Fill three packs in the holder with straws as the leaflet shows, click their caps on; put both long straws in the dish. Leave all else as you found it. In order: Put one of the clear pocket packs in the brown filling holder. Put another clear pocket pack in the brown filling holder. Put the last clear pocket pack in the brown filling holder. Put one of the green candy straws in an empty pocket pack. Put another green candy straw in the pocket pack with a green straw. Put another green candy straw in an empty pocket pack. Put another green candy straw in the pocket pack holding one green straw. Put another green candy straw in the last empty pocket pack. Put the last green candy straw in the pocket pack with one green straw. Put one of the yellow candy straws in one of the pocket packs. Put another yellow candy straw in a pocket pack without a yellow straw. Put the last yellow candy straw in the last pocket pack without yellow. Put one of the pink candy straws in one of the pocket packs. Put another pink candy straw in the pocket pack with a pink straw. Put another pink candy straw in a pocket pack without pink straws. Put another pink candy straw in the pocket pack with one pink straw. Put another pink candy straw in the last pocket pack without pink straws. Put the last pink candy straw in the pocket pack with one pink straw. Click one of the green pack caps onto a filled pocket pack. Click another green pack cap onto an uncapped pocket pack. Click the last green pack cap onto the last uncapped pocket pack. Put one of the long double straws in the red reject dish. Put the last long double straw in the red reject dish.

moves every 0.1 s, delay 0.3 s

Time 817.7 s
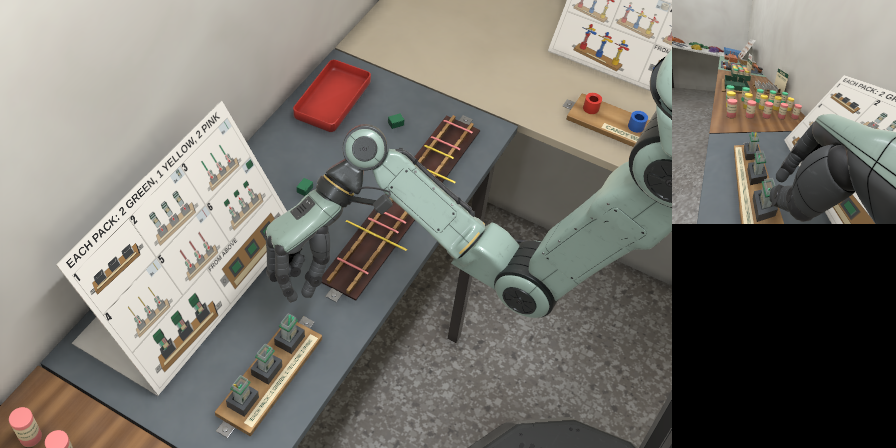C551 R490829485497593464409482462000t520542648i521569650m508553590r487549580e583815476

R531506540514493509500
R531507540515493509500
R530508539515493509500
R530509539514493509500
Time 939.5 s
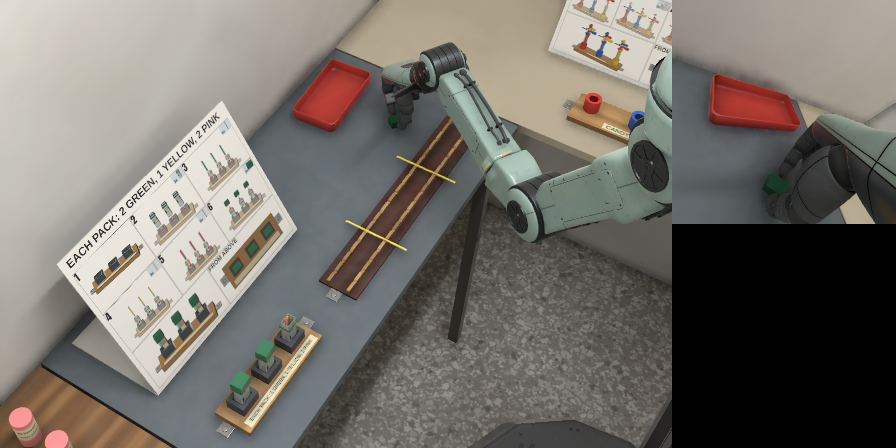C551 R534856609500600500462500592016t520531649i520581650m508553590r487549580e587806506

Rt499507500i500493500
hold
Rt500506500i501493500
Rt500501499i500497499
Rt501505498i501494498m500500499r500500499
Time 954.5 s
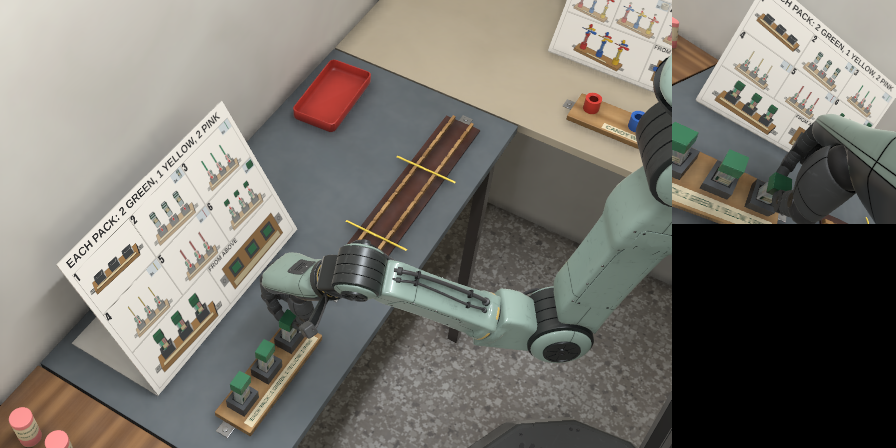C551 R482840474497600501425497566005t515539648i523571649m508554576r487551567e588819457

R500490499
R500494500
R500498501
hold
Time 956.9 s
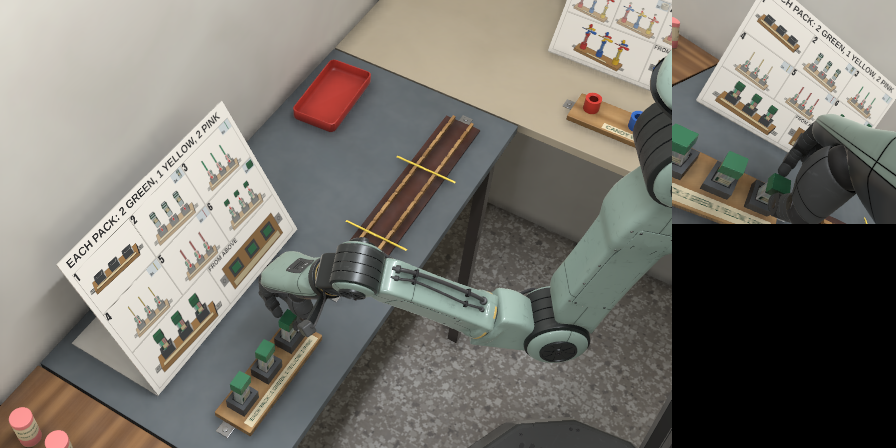C551 R482839474498600501424498565013t518533648i521578649m508553583r487548575e587819457

R500493500m500500503r500500501
R501486501501499500500
R506487507503494500500m500500502
R511493514505489501500t500501500i500500501m500500502
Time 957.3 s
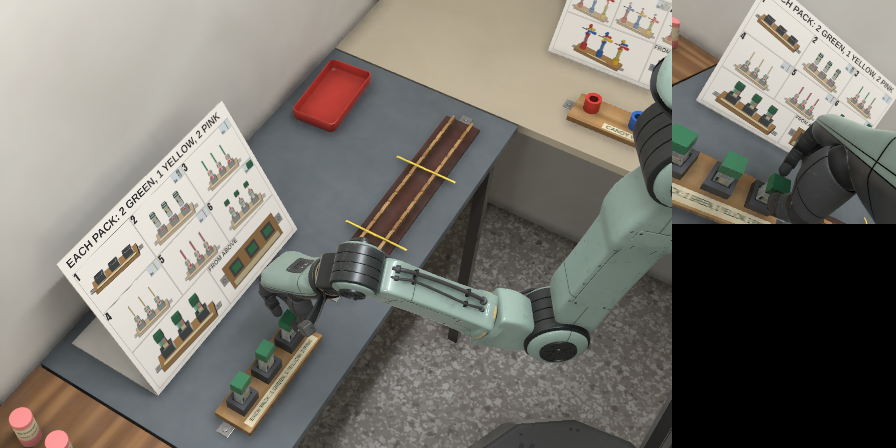C551 R482839474498600501424498565014t519533648i521579650m508553586r487548579e587819457

R514498518507485502500t500504500i500497500
R516502520508483502500t500508500i500493500
R516505521509483502500t500504500i500495500
R516506520509483502500t500503500i501496500
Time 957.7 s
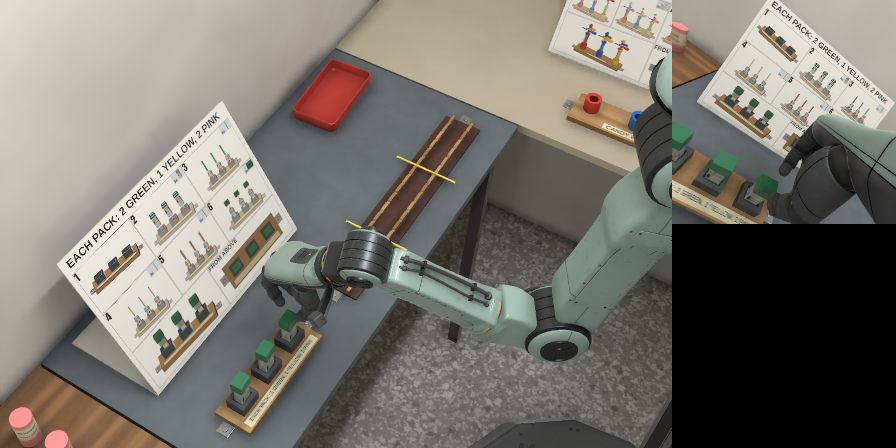C551 R484834477497600505419495558013t519533648i521580650m508553589r487548580e589819457

R517505520508483502500t500503500i501495500
R517505521508484502500
R516506522508484502500i500497499
R516506521508483502500t501508498i501492498m500500497r500501497
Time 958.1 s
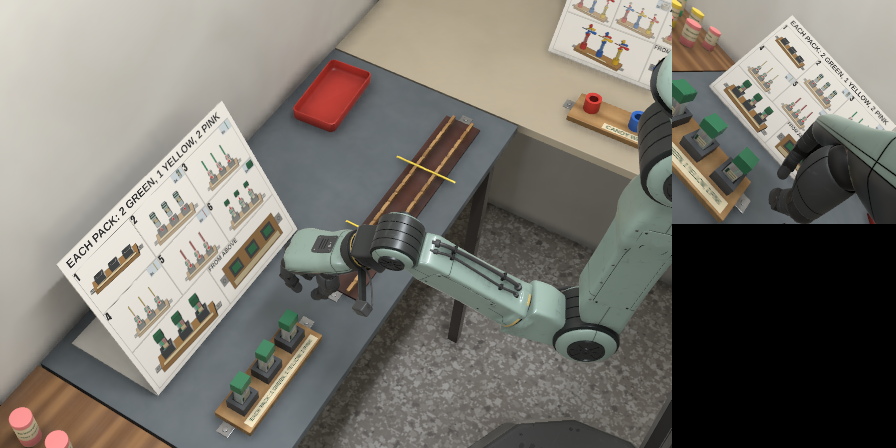C551 R492836488490598517406485530004t520540648i521573650m508553590r487548580e605821458

R516507521509483502500t500499500i500501500m500499500r500501500
R517507521509483502500t500503499i500498499m500500499r500500499
R517507521509483502500t499497501i499504501m500500501r500499502
R516507521508483502500t500501500i500499500r500500501
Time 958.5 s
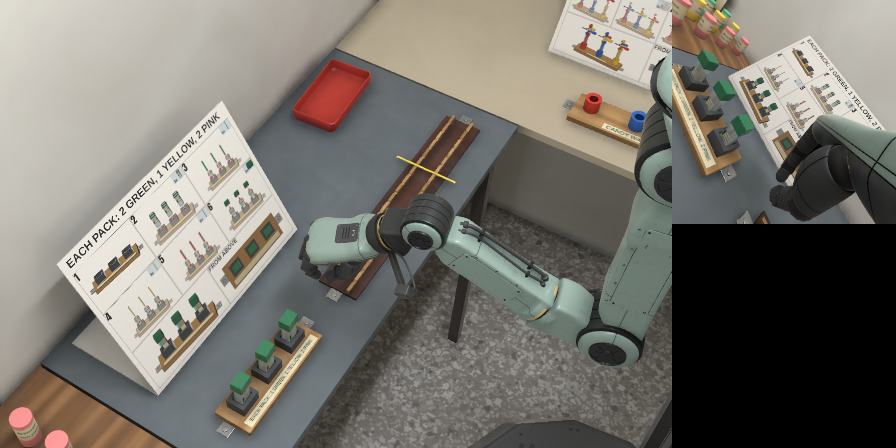C551 R498838496483595525402481507000t520544648i522567649m508553589r487548579e612821456

R516507522508483501500t501505499i501496499m500500498r500500498
R516507522509483501500t501509497i502491497m500500496r500500496
R516508521509483502500t499497501i499504501m500500501r500500501
R516508521509483502500
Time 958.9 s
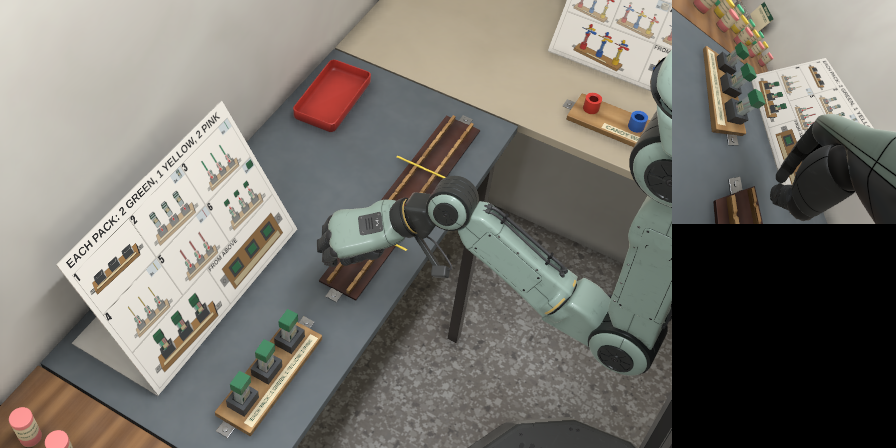C551 R505841506472591531405478478000t520544648i522568649m508553589r487548580e616821453

R516508522509483501500i499505502
R516508522508483501500
R516509522508483501500
R515509522509483501500
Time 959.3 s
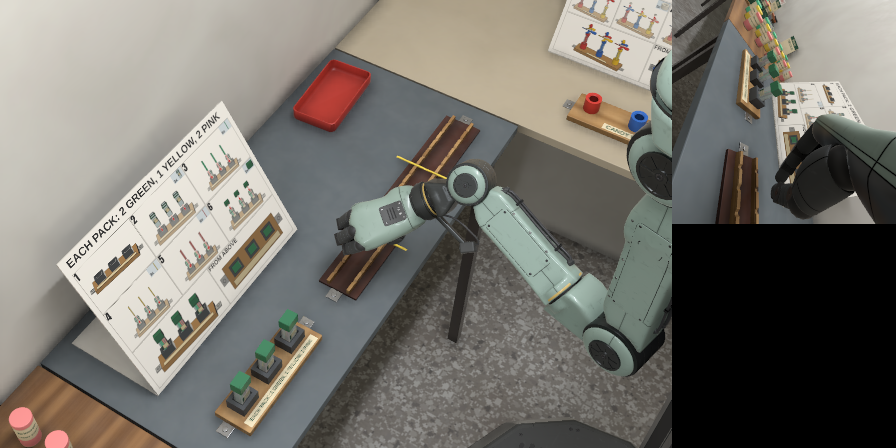C551 R512844517459584534417480448000t519544648i522569650m508552589r487548579e613821454

R514509521508484500500
R513508519507486500500
R509508513505490500500
R505508507503495499500
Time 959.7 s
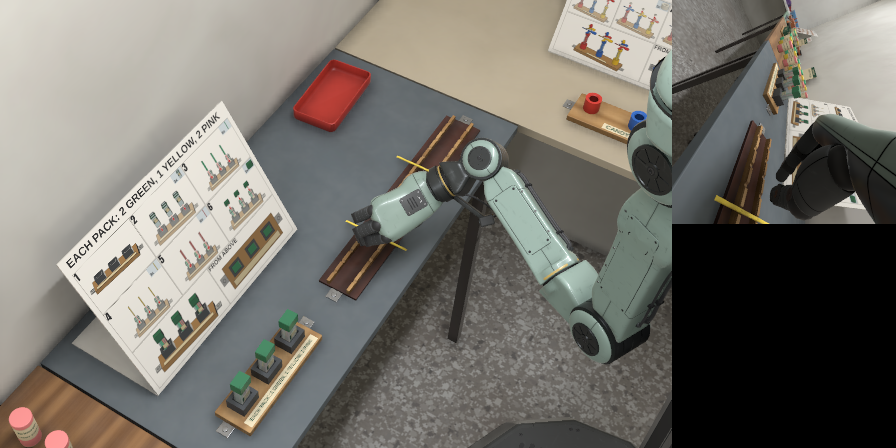C551 R518847525449579533432485429000t519543649i522570650m508553589r487549580e609821459

R502505502501498499500
hold
R500500500
hold
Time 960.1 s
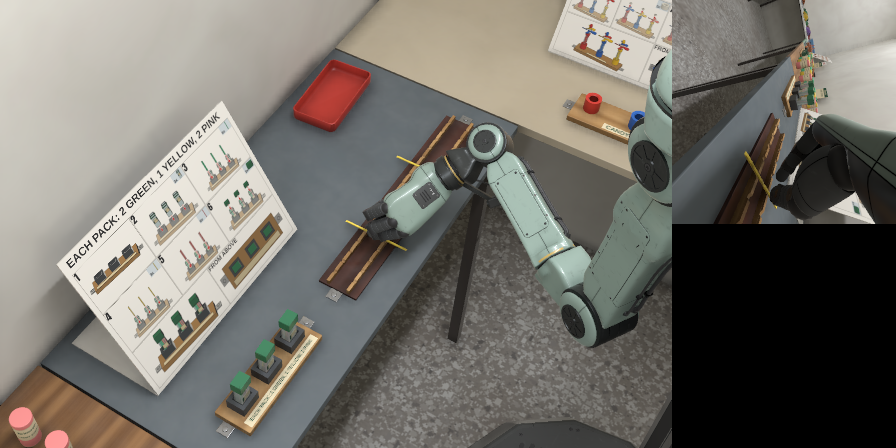C551 R522851531443576531444491418000t519543649i522570650m508553589r487549580e607821465

R500501500
R500506501
R499511501
R499512500
R500510499t500502500i500498500
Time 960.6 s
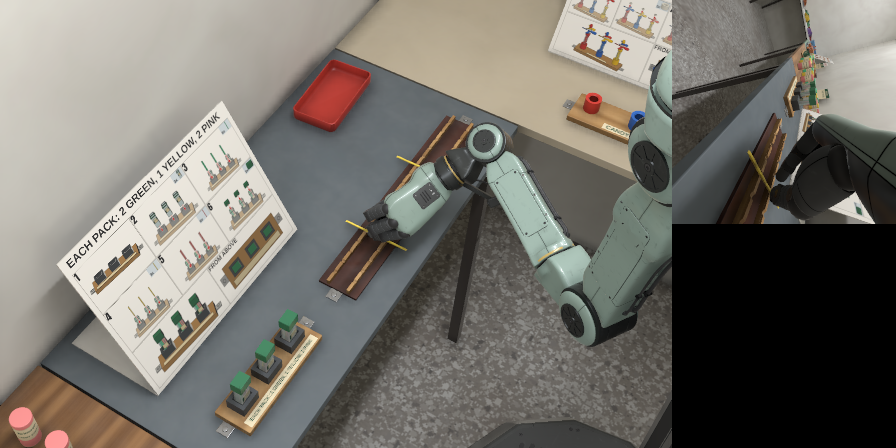C551 R522851531443576530444491418000t519543649i522570650m508553589r487549580e606821465

R500507500t501504499i501496499m500500499r500500499
Rt500502500i500498500m500500501r500499500
R500502500t502501500m500500501r500499500
Rr500500501
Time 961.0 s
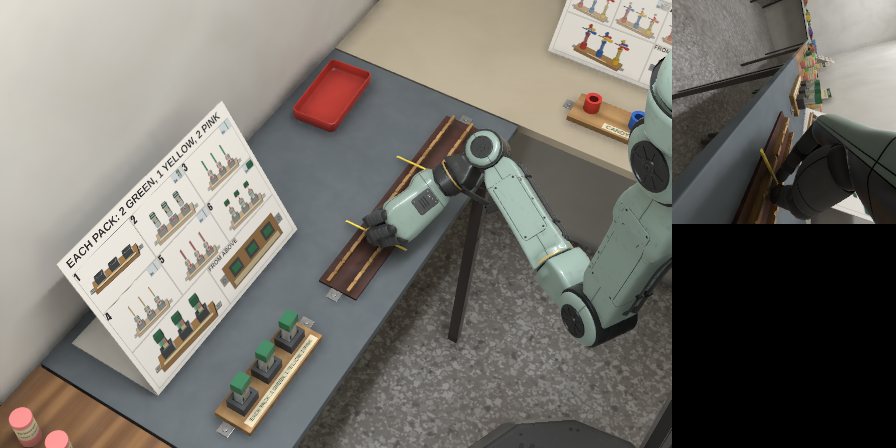C551 R522856531443576530444491418000t519543649i522569651m508553589r487549580e607821465

hold
hold
Rt503500501
Rt502501501i500498500
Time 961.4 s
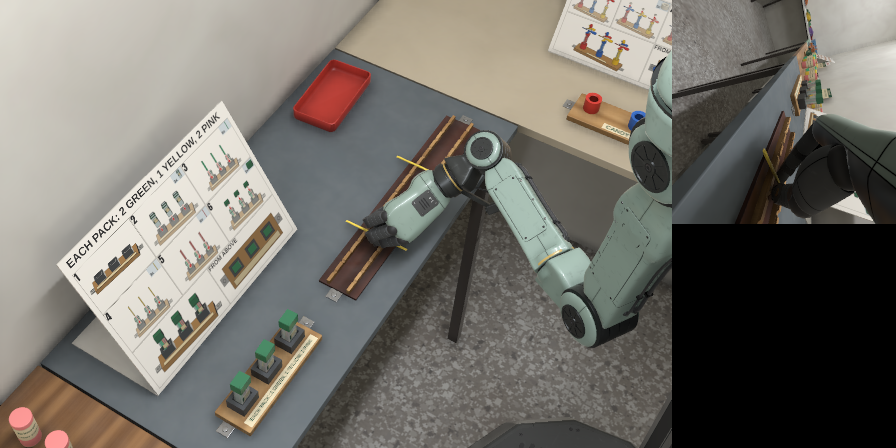C551 R522856531443576531444491418000t518545648i522567650m508553590r487548580e607821465

Rt502504500i501495500
Rt502502499i501497499m500500499r500500499
Rt502504499i501496498m500500497r500500497
Ri501496498m500499496r500500496
Rt502504499i500498498m500500496r500500496
Ri500499499m500500496r500500497
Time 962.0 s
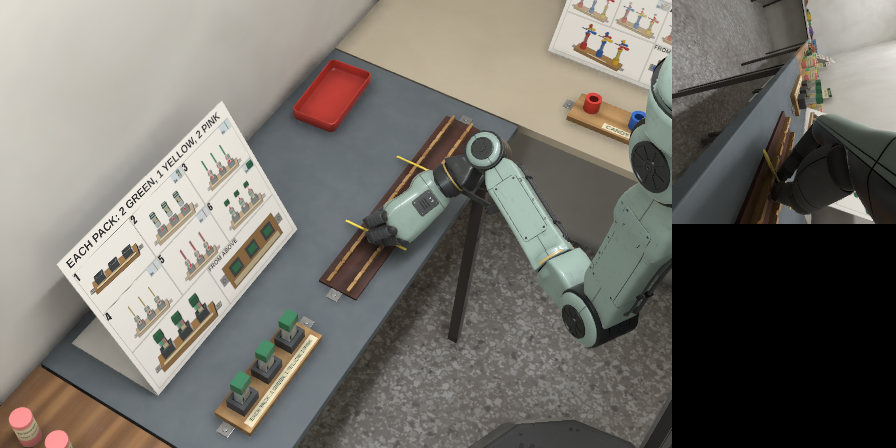C551 R522856531443576531444491418000t518546649i522566651m508553590r487548580e607821465

hold
Rt503504499i500499499m500500498r500501498
R500500501
R501495501498500501500
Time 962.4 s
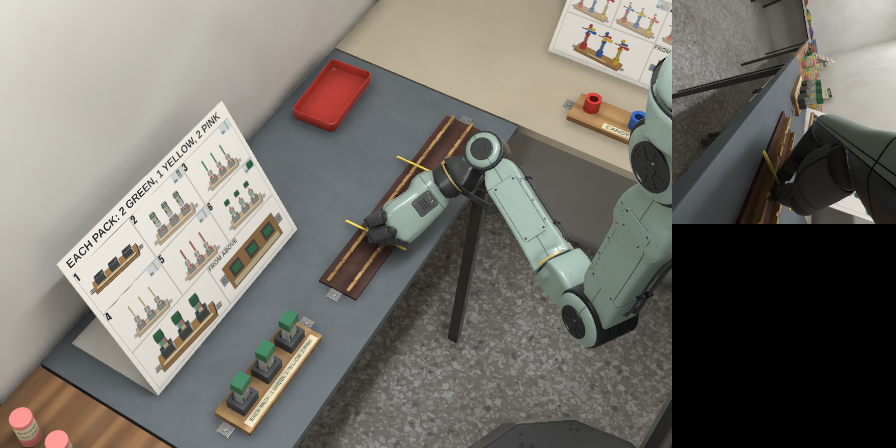C551 R522856531443576531444491418000t517545649i522564651m508552584r487548575e607821465

R501489502496500502500
R501485502496500503500
R500485501496500503500
R500491500
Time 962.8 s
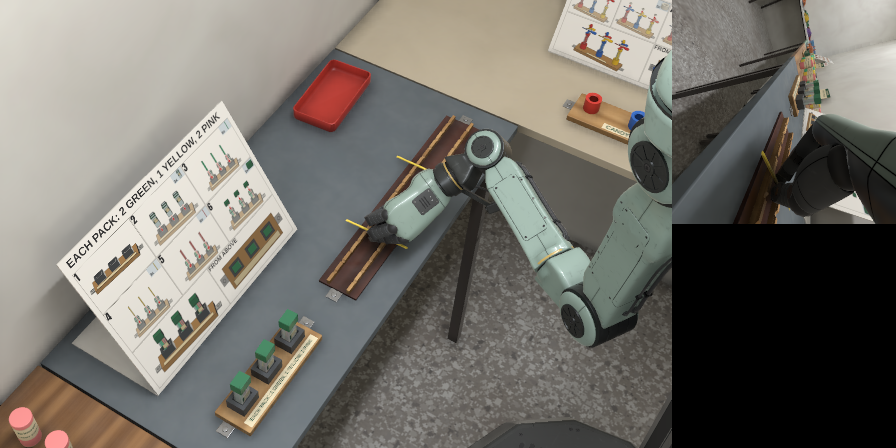C551 R522855531442576529444489418000t519544649i522563650m508552583r487549573e607821465

hold
R499500499
hold
R500500501
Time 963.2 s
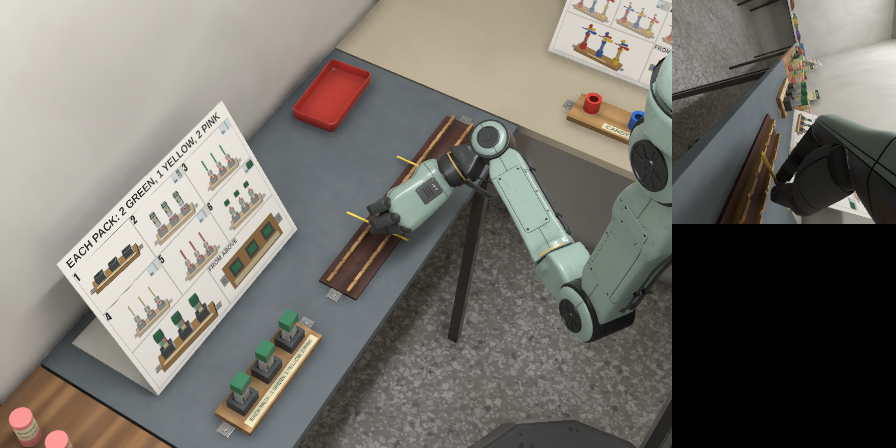C551 R522850532440576526444484418000t519544649i522563650m508552583r487549573e606821467

R498499506500502500500
R496498514500505499500
R493497526499510498500
R490496537499514497500
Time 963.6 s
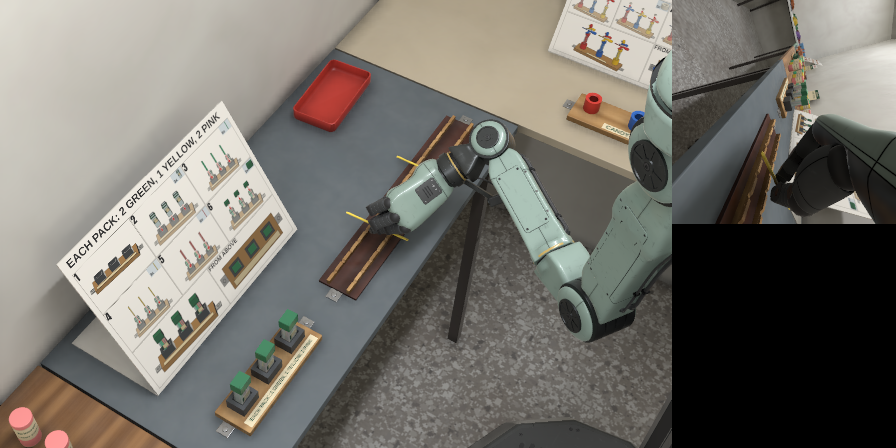C551 R522850532440576526444484419000t519544649i522563650m508552583r487549573e606821467

R487494545500516497500
R486494549500518497500
R486495550500519497500
R486495550500519497500
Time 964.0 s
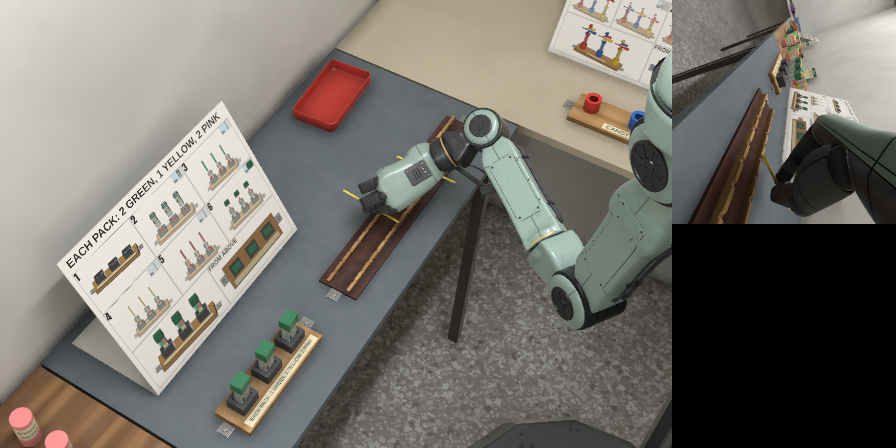C551 R518848548449578536429485431000t519544649i522563650m508552583r487549573e602819475

R486495550501518497500
R486495551501518496500
R485496551500519496500
R485496551500519497500
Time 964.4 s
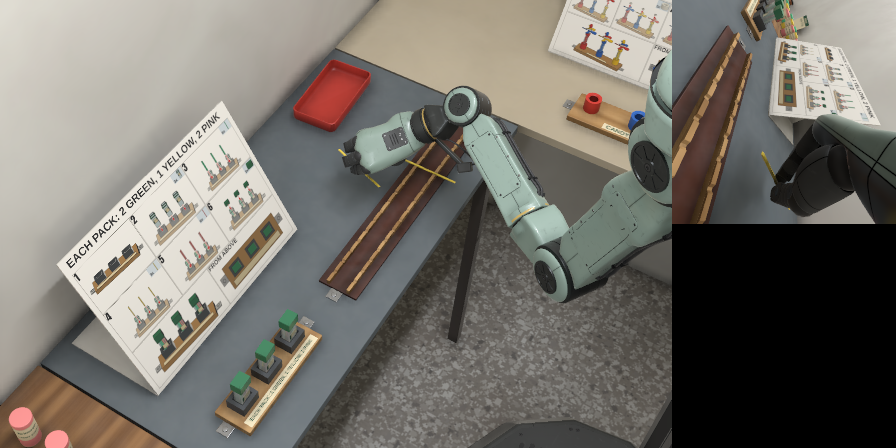C551 R513846568463581546414488451000t519544649i522563650m508552583r487549573e598817484

R485496551501519497500
R485497551501519497500
R485498551501519497500
R486498550501518497500
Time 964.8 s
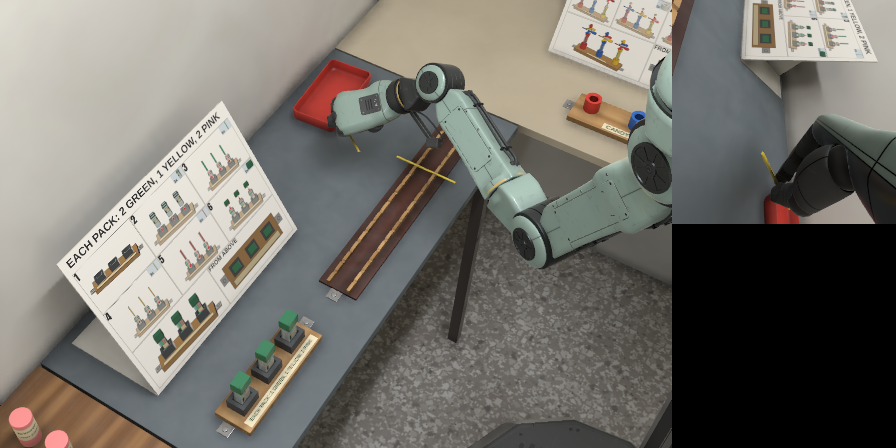C551 R507845591481583553403493477000t519544649i522563650m508552583r487549573e589811496

R487498545501516497500
R488498540500514497500
R490500529501511498500
R494502518501507499500
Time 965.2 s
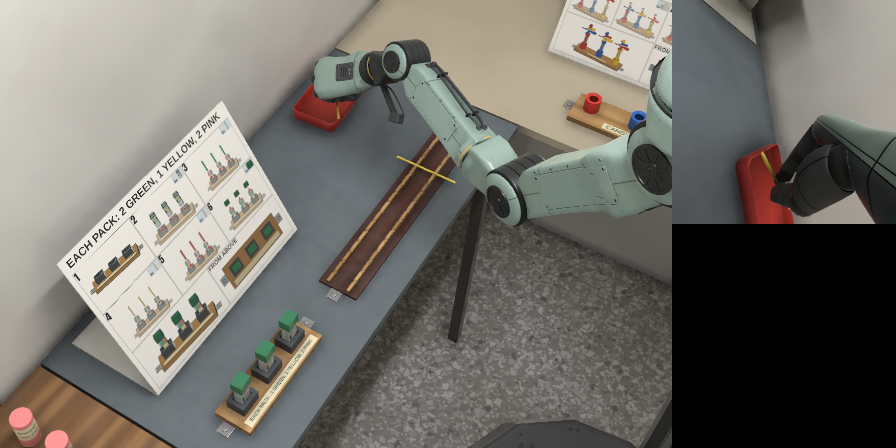C551 R502845614500583555400498504000t519544649i522563650m508552583r487549573e578800510

R498503508
R499500503501501500500
R501500501
hold
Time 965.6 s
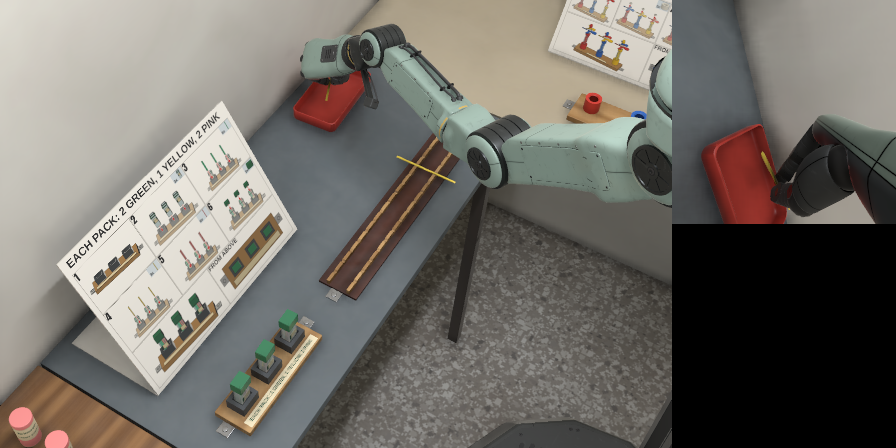C551 R498845625511584554402501518000t519544649i522563650m508552583r487549573e570788520

hold
hold
R500506499
R500512499
R500517500500501500500
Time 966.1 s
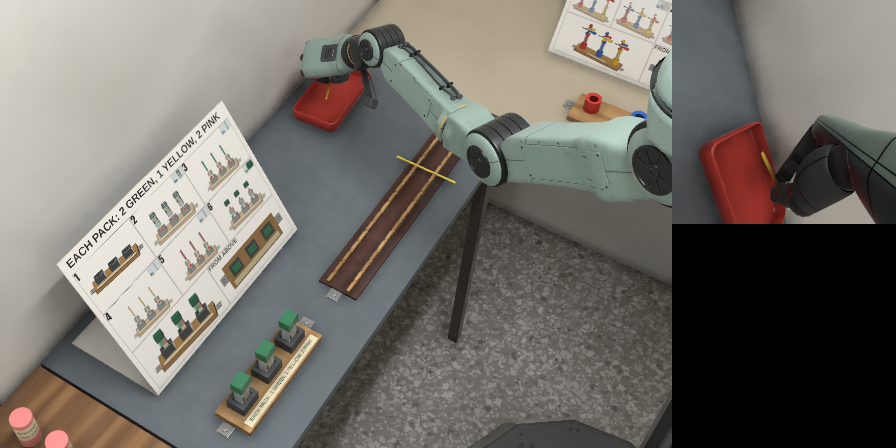C551 R499845625511583554402500519000t519544649i522563650m508552583r487549573e570787521

R499518500
R500517499
R500513499t501505499i500501500
R500507500t500502499
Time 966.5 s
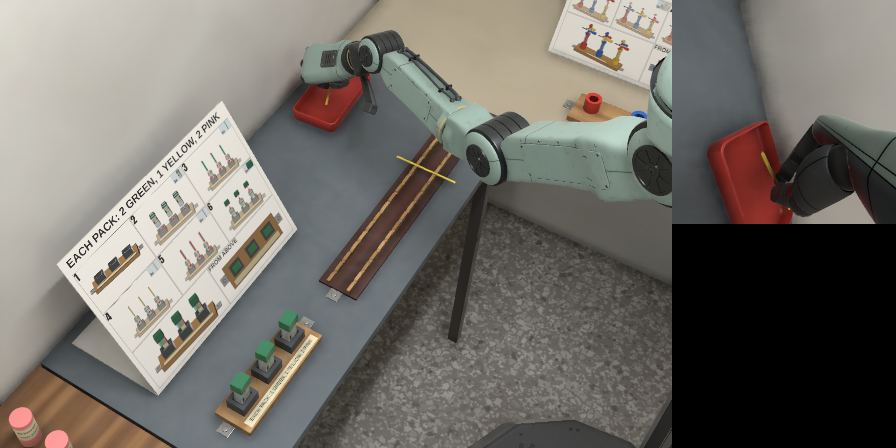C551 R499850625511583554402500519000t519544649i522563650m508552583r487549573e569787521

R500502500t500499500
hold
Ri499503501
Rt501500500
